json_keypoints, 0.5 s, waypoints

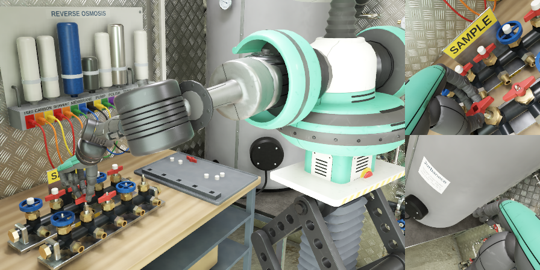R 265 -355 486, -1 0 -100, 88 -48 -1, 96, tips 15 -12 123, 21 106 124, 4 106 125, -13 107 122, -28 104 102. L 367 489 139, 1 1 -100, -97 -25 -1, 11, tips 16 -32 124, 23 -59 125, 6 -57 125, -10 -42 56, -22 -42 51. Base. Camera -505 753 597, 77 -56 -32, -58 -81 1
{"right": {"points": [266.0, -355.2, 605.9, 213.6, -327.1, 486.6, 315.6, -382.4, 485.2], "thumb": [15.0, -12.0, 123.1], "index": [21.1, 105.7, 124.2], "middle": [4.0, 106.3, 125.3], "ring": [-12.5, 106.7, 121.6], "little": [-28.2, 104.4, 102.2]}, "left": {"points": [365.5, 487.9, 259.0, 351.4, 485.3, 138.9, 381.7, 493.0, 139.2], "thumb": [15.5, -31.9, 124.1], "index": [23.3, -59.1, 125.3], "middle": [6.1, -57.2, 125.2], "ring": [-10.3, -42.2, 56.1], "little": [-21.9, -41.7, 51.0]}, "base": [0.0, 0.0, 0.000]}

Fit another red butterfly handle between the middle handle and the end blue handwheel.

{"right": {"points": [265.7, -355.2, 606.0, 213.4, -327.1, 486.7, 315.4, -382.4, 485.3]}, "left": {"points": [363.5, 488.4, 247.0, 356.0, 488.3, 126.8, 375.6, 492.3, 127.3], "thumb": [14.5, -42.9, 121.1], "index": [22.3, -53.7, 123.6], "middle": [5.6, -50.6, 122.6], "ring": [-10.3, -43.2, 56.1], "little": [-21.4, -41.7, 50.9]}}
